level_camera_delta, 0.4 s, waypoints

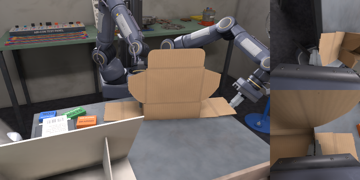R 25 452 720, 4 84 -54, -99 -1 -11, 2. L 405 494 769, -58 81 -4, -81 -58 -5, 0. Base. Camera 495, 0 47 88, 100 1 0

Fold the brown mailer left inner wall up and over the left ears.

R498515502504499505498 L486467499500500504500 B500500500
